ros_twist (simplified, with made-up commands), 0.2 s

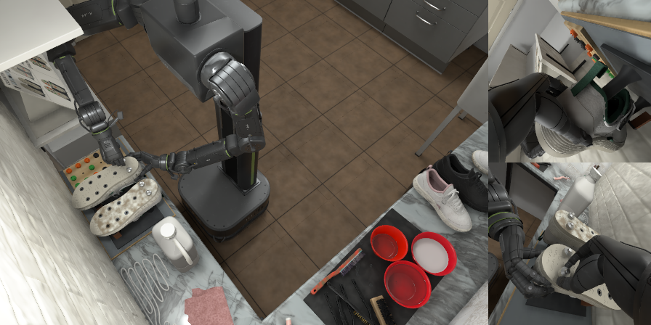R 395 -43 186, -6 0 -100, 29 96 -2, 10, tips 14 23 105, 13 53 105, 5 38 59, -9 35 52, -18 34 47. L 390 -29 125, 100 -4 7, 4 100 0, 66, tips 14 7 104, 18 -69 106, 4 -73 106, -10 -75 103, -22 -71 92. Base. Camera 463 710 1271, -32 -37 -87, -76 65 0

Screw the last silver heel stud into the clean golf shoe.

right_twist: {linear: {x: 0.000, y: 0.000, z: 0.000}, angular: {x: 0.00, y: 0.00, z: 0.00}}
right_gripper: {position: 0.014}
right_thumb: {thumb_x: -0.023, thumb_y: -0.001, thumb_z: -0.002}
right_index: {index_x: 0.026, index_y: 0.001, index_z: -0.002}
right_middle: {middle_x: 0.000, middle_y: 0.000, middle_z: 0.000}
right_ring: {ring_x: 0.000, ring_y: 0.000, ring_z: 0.000}
right_little: {little_x: 0.000, little_y: 0.000, little_z: 0.000}
left_twist: {linear: {x: 0.000, y: 0.000, z: 0.000}, angular: {x: 0.00, y: 0.00, z: 0.00}}
left_gripper: {position: 0.051}
left_thumb: {thumb_x: 0.000, thumb_y: 0.000, thumb_z: 0.000}
left_index: {index_x: 0.000, index_y: 0.000, index_z: 0.000}
left_middle: {middle_x: 0.000, middle_y: 0.000, middle_z: 0.000}
left_ring: {ring_x: 0.000, ring_y: 0.000, ring_z: 0.000}
left_little: {little_x: 0.000, little_y: 0.000, little_z: 0.000}
cmd_vel: {linear: {x: 0.000, y: 0.000}, angular: {z: 0.00}}
